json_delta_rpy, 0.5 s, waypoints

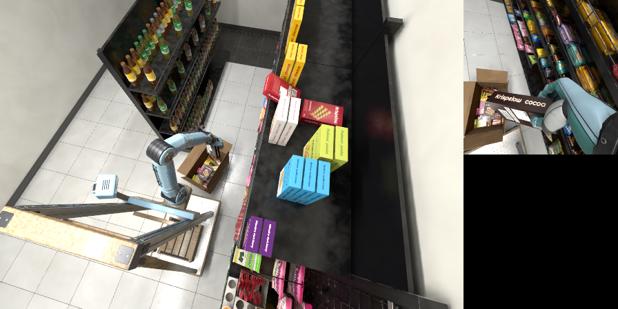R 629 -214 1045, -13 22 -97, 65 -71 -26, 30, tips 14 21 124, 21 66 125, 3 66 125, -13 66 121, -28 79 109. Camera 46 -499 2352, 38 10 -92, 24 -97 -1

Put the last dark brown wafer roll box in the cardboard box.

{"arm": {"position": {"x": -0.8, "y": 0.0, "z": -123.9}, "grip": 0.17, "thumb": {"thumb_x": -0.5, "thumb_y": 14.1, "thumb_z": -3.0}, "index": {"index_x": 0.4, "index_y": -6.6, "index_z": -1.2}, "middle": {"middle_x": 0.3, "middle_y": -5.7, "middle_z": -1.9}, "ring": {"ring_x": 0.2, "ring_y": -2.7, "ring_z": -0.8}, "little": {"little_x": 0.1, "little_y": 0.2, "little_z": 0.0}}}
